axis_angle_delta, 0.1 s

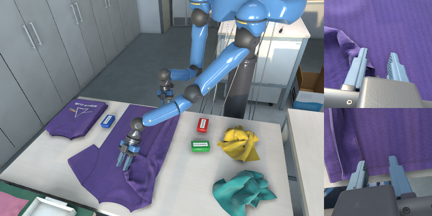R 428 -33 831, 14 29 -95, 75 -65 -9, 35. L 809 285 833, 61 37 -70, 52 -85 0, 35. Base. Camera 809 986 1713, -25 -74 -63, -92 39 -8

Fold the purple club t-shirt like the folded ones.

right position: 1.2 -1.0 0.2; rotation: -0.73 -0.68 0.00 3.5
left position: 0.6 -0.8 0.3; rotation: 0.41 -0.58 -0.71 2.1
base: 0.0 0.0 0.0
